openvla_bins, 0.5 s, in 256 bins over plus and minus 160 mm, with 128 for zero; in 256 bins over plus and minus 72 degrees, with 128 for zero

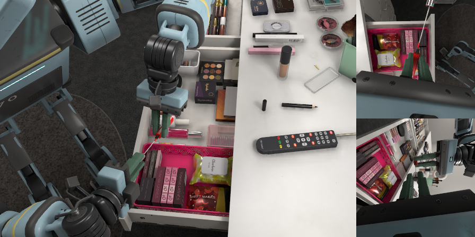R -90 97 932, 39 -52 76, -4 -83 -56, 11. L -44 30 1016, -7 83 56, -92 -27 29, 12. Camera 1748, -9 -58 -81

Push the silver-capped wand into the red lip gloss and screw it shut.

140 111 153 127 127 129 0 128 128 128 128 128 128 0
